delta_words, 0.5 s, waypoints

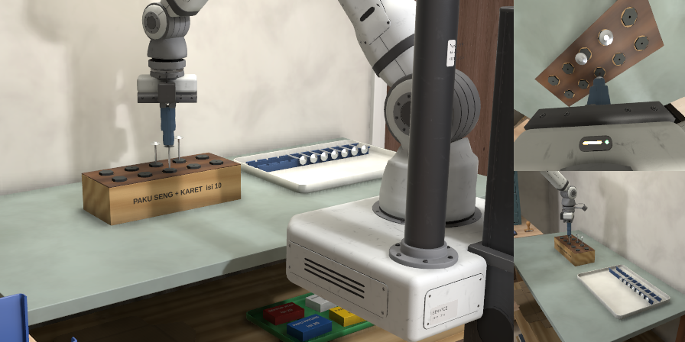R -169 366 1605, -1 100 1, 100 1 6, 0. Base. Camera 506, 0 26 97, 100 0 0

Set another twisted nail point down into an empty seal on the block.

R right 1 down 22 tipright 1 open 1 B500500500
